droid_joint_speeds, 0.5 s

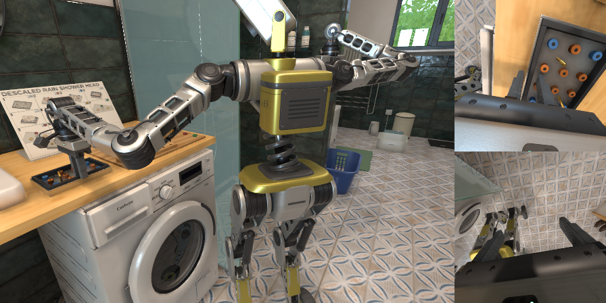R joints 149 88 -110 134 -60 116 -128, 241 -329 1130, 0 0 -100, 0 -100 0, 110. L joints -50 44 77 95 63 -107 89, 92 644 920, 0 0 -100, 75 66 0, 26. Torso joints 430. Base. Camera -689 356 1257, 90 -23 -37, -25 -97 -2

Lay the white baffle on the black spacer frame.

[0.00, 0.00, 0.00, 0.00, 0.00, 0.00, 0.00, 0.00, -0.06, 0.18, 0.11, 0.12, 0.17, -0.17, -0.13, 0.76, 0.001, 0.000, 0.000, 0.000]
